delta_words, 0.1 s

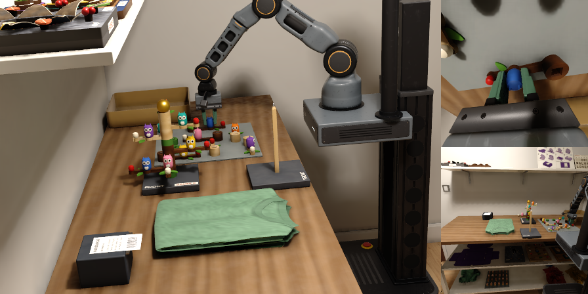R -95 732 2294, 0 100 0, -100 0 -6, 26. Base. Camera 1594, -3 34 94, 100 8 0

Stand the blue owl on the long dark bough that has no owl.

R right 1 open 11 B500500500
